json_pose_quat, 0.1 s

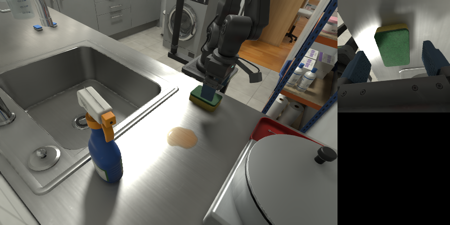R 221 109 982, 0 0 -100, 100 3 0, 94. Camera 709 251 1326, -61 -37 -70, -60 79 10
{"arm": {"position": [0.221, 0.109, 0.982], "rotation": [0.001, -0.697, -0.717, -0.001], "gripper": 0.094}}

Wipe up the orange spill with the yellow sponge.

{"arm": {"position": [0.221, 0.096, 0.962], "rotation": [0.001, -0.703, -0.711, -0.001], "gripper": 0.080}}
